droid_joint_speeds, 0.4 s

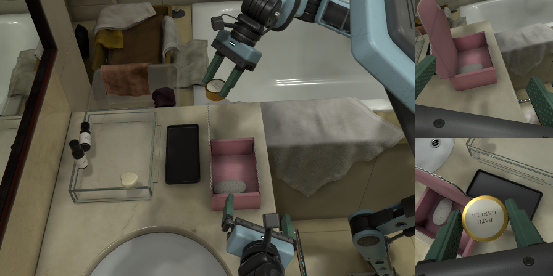R joints 116 53 -56 114 -99 79 23, 572 -202 218, 54 39 -75, 58 -82 -1, 52. L joints 80 35 -20 102 -68 85 -67, 508 132 182, -8 -93 -35, -90 22 -38, 110. Torso joints 290. Base. Camera 590 630 970, 1 -66 -75, -100 4 -5

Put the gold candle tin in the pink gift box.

[0.01, -0.27, -0.25, 0.47, -0.69, 0.41, 1.31, 0.61, 0.00, 0.00, 0.00, 0.00, 0.00, 0.00, 0.00, 0.00, 0.000, 0.000, 0.000, 0.000]
